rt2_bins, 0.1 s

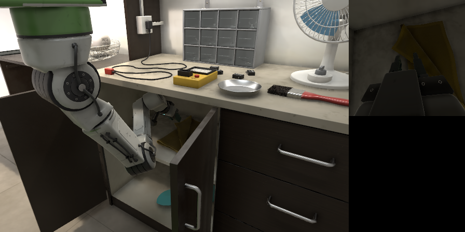R 966 147 501, 71 -3 -70, -3 -100 1, 34. Camera 49 -480 1018, 75 52 -41, 56 -83 -2

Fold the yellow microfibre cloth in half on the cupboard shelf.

0 139 138 126 128 128 130 154
